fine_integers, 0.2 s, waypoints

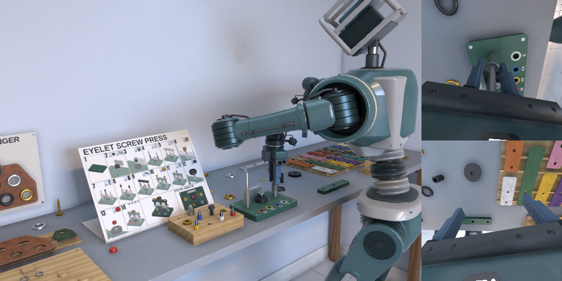R 351 -339 192, -1 -1 -100, 0 -100 1, 110. L 332 39 85, 0 0 -100, -80 60 0, 30. Base. Camera -272 1241 540, 58 -78 -22, -81 -59 -3
35145,-33879,19239,31324,6,-150,11000,33178,3867,8515,14000,-28118,80,3014,0,0,0

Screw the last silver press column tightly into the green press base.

35149,-33894,19269,31326,2,-146,11000,33077,3858,8615,17668,-25979,81,3014,-2,1,2
